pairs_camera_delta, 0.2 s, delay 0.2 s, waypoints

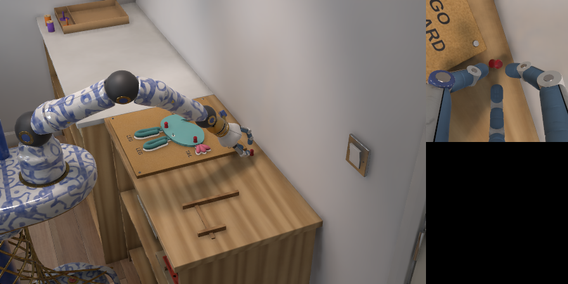R 116 17 1936, 56 40 72, 79 -1 -61, 26, tips 0 -21 147, 18 10 146, -19 10 147. Base. Camera 1151, -2 -83 -56

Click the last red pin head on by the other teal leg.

position x=+4 y=+3 z=+3 grip=+1 thumb thumb_x=+0 thumb_y=+1 thumb_z=+0 index index_x=+0 index_y=+0 index_z=+0 middle middle_x=+0 middle_y=+0 middle_z=+0 | base forward=+0 left=+0 turn_left=+0.0
